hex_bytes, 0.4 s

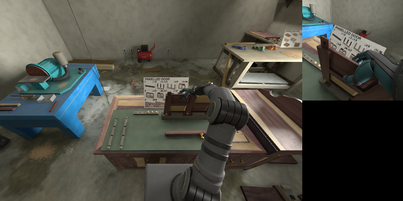R 221 542 571, -45 89 -5, -8 2 100, 39, tips 13 14 104, 20 66 105, 5 65 105. Base. Head 0 45. Camera 806, 0 71 71, 100 0 0

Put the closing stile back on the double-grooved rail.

8867F36F5800800800840800800800800800800800800800800800800800800
